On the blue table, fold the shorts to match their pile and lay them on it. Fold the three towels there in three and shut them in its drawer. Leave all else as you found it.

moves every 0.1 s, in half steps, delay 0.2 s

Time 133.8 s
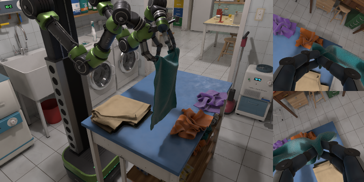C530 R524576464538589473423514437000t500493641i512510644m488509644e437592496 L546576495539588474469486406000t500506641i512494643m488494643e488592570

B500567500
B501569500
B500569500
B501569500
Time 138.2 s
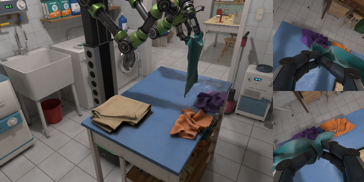C530 R570576530538589473423514437000t500493641i512510644m488509644e484592562 L593576562539588473468486406000t500506641i512494643m488494643e535592636

R498520511502500503500 L500520514502500503500
R497538519503500505500 L503538525503500505500
R496550525505500507500 L503552532505500507500
R492562530506500508500 L500562539506500508500
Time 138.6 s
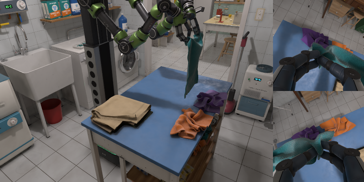C530 R570578531537589474423513437000t500493641i512510644m488509644e484593563 L593578563538589474468486406000t500506641i512494643m488494643e535592637

R486568532507500510500 L493570542507500510500
R477570530507500510500 L485570538507500510500
R471570528507500510500 L477572533507500510500
R463566528506500508500 L467568530506500508500
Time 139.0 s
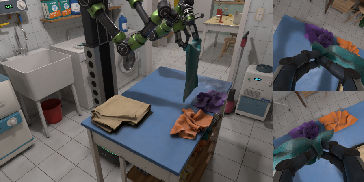C530 R569588536532592477422512438000t500493641i512510644m488509644e481597566 L593588569533592477469488406000t500506641i512494643m488494643e533597642

R457564530506500508500 L459566531506500508500
R450564533505500507500t500523487 L452564533506500508500
R446562535505500507500 L448562537506500508500
R443562537505500507500 L444562539505500507500
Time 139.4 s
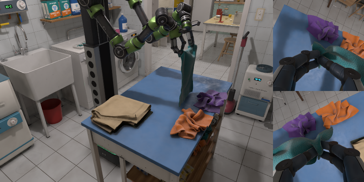C530 R563600540528594480422510438000t500493641i512509644m488509644e475602570 L587600574529594480470489405000t500506641i512494643m488494643e528603648

R444560539505500507500 L443562540505500507500
R443562537506500508500t500523486i500482491 L444562539505498507500
R443562537506500508500 L444560539506498508500
R445560536506502508500 L447560539506498508500
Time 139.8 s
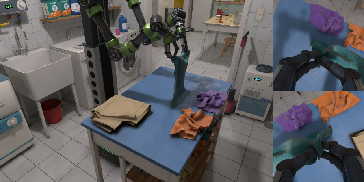C530 R555610546525595482422509439000t500493641i512510644m488510644e465609575 L578610580525595482470490405000t500506641i512494643m488494643e520609654

R445560536505502507500 L447560539506496508500
R445560536505504507500m500480490 L449560538505496507500
R445560536505504507500 L446560538505496507500
R445560536506504508500 L446560538505496507500t500478487
